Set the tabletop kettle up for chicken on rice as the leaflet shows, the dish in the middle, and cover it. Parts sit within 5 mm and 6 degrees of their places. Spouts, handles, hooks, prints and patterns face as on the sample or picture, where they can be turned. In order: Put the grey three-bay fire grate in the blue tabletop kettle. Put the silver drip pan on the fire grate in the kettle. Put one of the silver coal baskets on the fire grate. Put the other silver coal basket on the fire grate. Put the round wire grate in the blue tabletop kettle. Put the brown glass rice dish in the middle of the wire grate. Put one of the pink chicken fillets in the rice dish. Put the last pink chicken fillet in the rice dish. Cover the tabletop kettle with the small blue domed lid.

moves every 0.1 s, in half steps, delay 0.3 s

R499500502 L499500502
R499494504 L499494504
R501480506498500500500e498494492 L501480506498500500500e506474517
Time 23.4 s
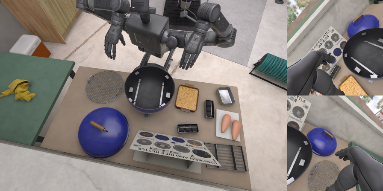C563 R465647399500600500452500412096t515488623i521606624m504606625r487607622l472604602e415618467 L557644380500600500548500588096t515512623i521394624m504394625r487393622l472396602e622648422

R502462508e500482490 L502462508e509450529
R502448508e502470493 L502448508e511432534
R501442504e507466496 L501444506e506426533
R498446500500500500500e508464498 L498446500e505428530
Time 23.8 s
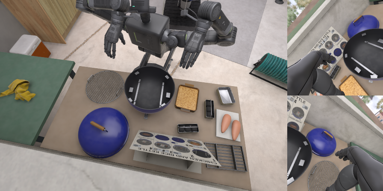C563 R465642400500600499452499412096t515488623i521606624m504606625r487607622l472604602e415616467 L557640380499600499548501588096t515512623i521394624m504394625r487393622l472396602e623643425

R498452500e507464502 L498450500e504434526
R498462500e505466503 L498460500e505444519
R498464500e505466503 L498462500e506448517
R498464499e505466503 L498462499e506446515
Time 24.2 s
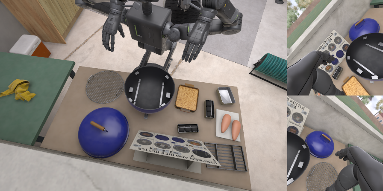C563 R465631401500600499452499412096t515488623i521606624m504606625r487607622l472604602e416609467 L557629381499600499548501588096t515512623i521394624m504394625r487393622l472396602e624628431

R498460499e505464503 L498460499e504442516
R496462499e504466501 L496462499e502442516
R495470497502500500500e502470500 L495468497e503446514
R495484497e499480496 L495480497500500500500e504460507
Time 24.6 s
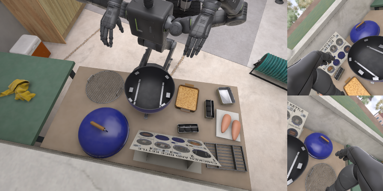C563 R465622400500600499452499412096t515488623i521606624m504606625r487607622l472604602e417602467 L557620381499600499548501588096t515512623i521394624m504394625r487393622l472396602e625617434

R495496497 L497496497502500500500e503480503
Le500496500
hold
hold
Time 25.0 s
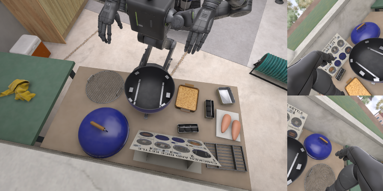C563 R465619399500600500452500412096t515488623i521606624m504606625r487607622l472604602e417598467 L557617380500600500548500588096t515512623i521394624m504394625r487393622l472396602e626609436

L499496502
hold
hold
L504500499
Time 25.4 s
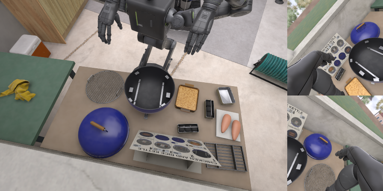C563 R464619399500600500452500412096t515488623i521606624m504606625r487607622l472604602e417598467 L557616380500600500548500588096t515512623i521394624m504394625r487393622l472396602e625609436

L510502498500500502500
L517502494e507510504
L525504492503500503500e508510508
L530504488503500505500e511514510
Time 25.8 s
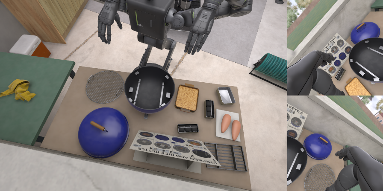C563 R464619399500600500452500412096t515488623i521606624m504606625r487607622l472604602e417598467 L558617380499600500548500588096t515512623i521394624m504394625r487393622l472396602e626610436

L536508487503500505500e514522507
L539512484504502507500e514524507
L543516483506504507500e516530504
L547518482506504509500e516532504
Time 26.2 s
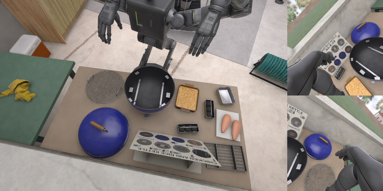C563 R464619399500600500452500412096t515488623i521606624m504606625r487607622l472604602e417598467 L564618377496600502548500588096t515512623i521394624m504394625r487393622l472396602e628613438

L549524480506504509500e515534502
L551528479506506509500e516538504
L550534477507508511500e512540499
L548540476507510511500e511542495
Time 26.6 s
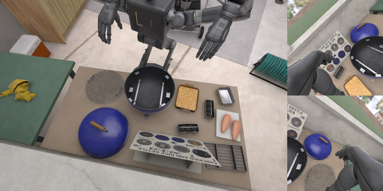C563 R465619399500600500452500412096t515488623i521606624m504606625r487607622l472604602e417598467 L573622374489599507550499586096t515512623i521394624m504394625r487393622l472396602e631620438

L543544475507512511500e510546491
L539548474505514511500
L532554472505516513500e504544484
L525556469503518512500e499542480
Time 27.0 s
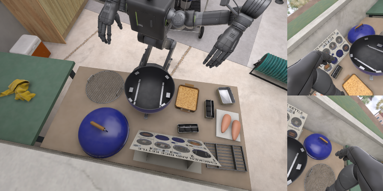C563 R465619399500600500452500412096t515488623i521606624m504606625r487607622l472604602e417598467 L583629369482598512556500583096t515512623i521394624m504394625r487393622l472396602e634628437

L517558469503520512500e496544474
L511560469502522510500e493542471
L505556470500522508500e492536467
R499500502 L499554469499524506500e488530466
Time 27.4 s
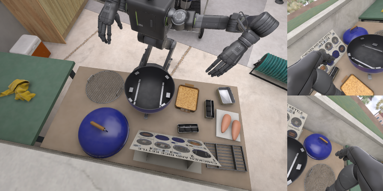C563 R465619399500600500452500412096t515488623i521606624m504606625r487607622l472604602e417598467 L589641363475595518566503575096t515512623i521394624m504394625r487393622l472396602e634637434

L492552469498524507500e487522464
L488550468497524505500e485518463
L486542468495524503500e481512465
L487538470492524502500
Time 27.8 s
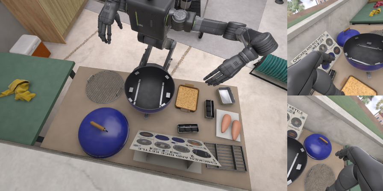C563 R465619399500600500452500412096t515488623i521606624m504606625r487607622l472604602e417598467 L589653355473594522578508562096t515512623i521394624m504394625r487393622l472396602e632644427

L487534470492524500500
L487528472491522498500e479504464
L488520474491520496500e479500466
Re500496502 L490514476489518497500e482480476
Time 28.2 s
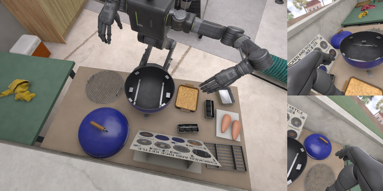C563 R465619399500600500452500412096t515488623i521606624m504606625r487607622l472604602e417598467 L586661349475594522587512547096t515512623i521394624m504394625r487393622l472396602e628646419

Re500498502 L494510477488518495500e482474478
Re501498504 L500504475486518493500e483470480
Re501506496 L504498474485518491500e480468478
L507494480485516491500e482470484
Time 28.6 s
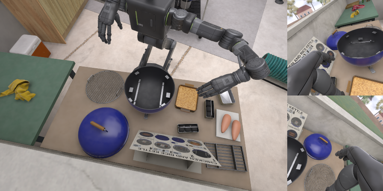C563 R465619399500600500452500412096t515488623i521606624m504606625r487607622l472604602e417597467 L585663345479596519592512537096t515512623i521394624m504394625r487393622l472396602e624644414

L509494485488512493500e487474491
L509492487490510492500e488478495
L512490489490508494500e490480492
L512488491490506494500e493480496
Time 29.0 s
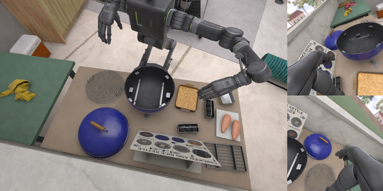C563 R464619399500600500452500412096t515488623i521606624m504606625r487607622l472604602e417598466 L587663340486598512596510525096t515512623i521394624m504394625r487393622l472396602e621638411

L513488493492506494500
L511490493492504494500
L509492496495504495500
L508492498495502497500e499486502
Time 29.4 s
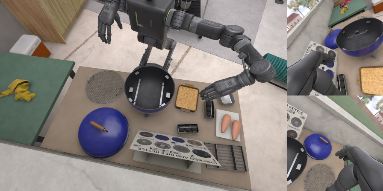C563 R465619399500600500452500412096t515488623i521606624m504606625r487607622l472604602e417598466 L590661337492599506598507519096t515512623i521394624m504394625r487393622l472396602e619634409

L504494499e498488500
hold
hold
hold
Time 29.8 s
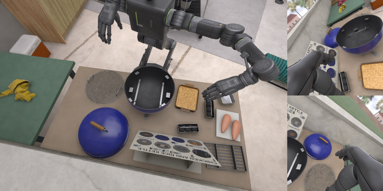C563 R465619399500600500452500412096t515488623i521606624m504606625r487607622l472604602e417598466 L592659336493600503598506518096t515512623i521394624m504394625r487393622l472396602e618632409

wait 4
L499498504
hold
L499498502
hold
hold
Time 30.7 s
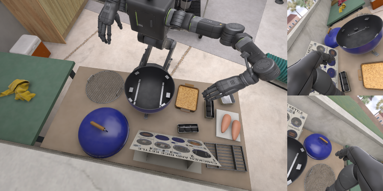C563 R465619399500600500452500412096t515488623i521606624m504606625r487607622l472604602e417598466 L592659336493600503598506518096t515512623i521394624m504394625r487393622l472396602e618632409

hold
R499502502500500498500
R502504501501500496500
R507508502502500489500e496502501
R513510503502498483500e493502504
R518514506504498476500e487506505
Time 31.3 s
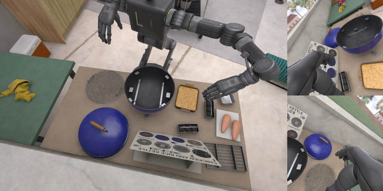C563 R465619399501600500452501412096t515488623i521606624m504606625r487607622l472604602e417599466 L592659336493600503598506518096t515512623i521394624m504394625r487393622l472396602e618632409

R525516508507498469500e486510503
R531518509507498463500e483512504
R536516512510500456500e479514507
R541512515512502450500e477516508
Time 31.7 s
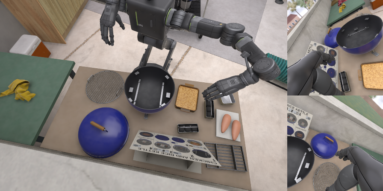C563 R469622400516599504454511412096t515488623i521606624m504606625r487607622l472604602e415600467 L592659336493600503598506518096t515512623i521394624m504394625r487393622l472396602e618632409

R546506518515504443500e475518508
R548496521518506438500e471522509
R549484523520508431500e470524512
R546472522525512424500e466528514
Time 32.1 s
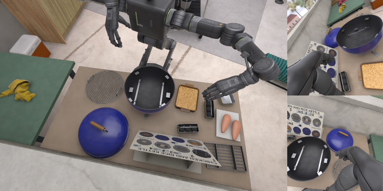C563 R481624403553584512462536415096t515488623i521606624m504606625r487607622l472604602e410603469 L592659336493600503598506518096t515512623i521394624m504394625r487393622l472396602e618632409

R542458519530516421500e467528516
R533444517535520417500e467530516
R519432510540524412500e464532521
R502420500547526408500e464532523
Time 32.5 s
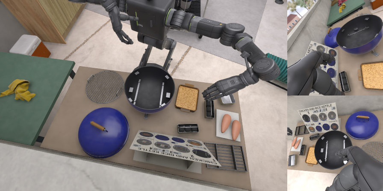C563 R492616407588543517482566427096t515488623i521606624m504606625r487607622l472604602e404608471 L592659336493600503598506518096t515512623i521394624m504394625r487393622l472396602e618632409

R483412490553528405500e464536523
R461410477557530404500e465538525
R436416464563532402500e467538525
R412426452568532401500e466538531
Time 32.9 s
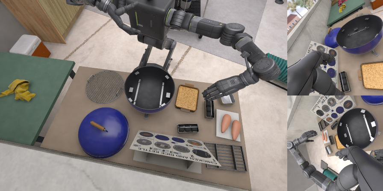C563 R492597406597477502521586454096t515488623i521606624m504606625r487607622l472604602e397614475 L592659336493600503598506518096t515512623i521394624m504394625r487393622l472396602e618632409

R389442441572532400500e469536532
R371466435577532401500e468540537
R355492430579532400500e471542534
R348522432580530400500e474540535
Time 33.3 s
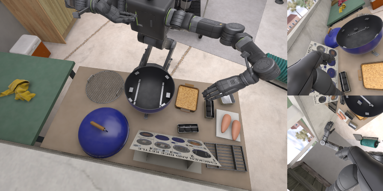C563 R472581393559430459570569484096t515488623i521606624m504606625r487607622l472604602e391621481 L592659336493600503598506518096t515512623i521394624m504394625r487393622l472396602e618632409

R345554437580530400500e477536539 Le500500500
R347580449581530402500
R349606463581530404500 L499500502
R345622482580536406500
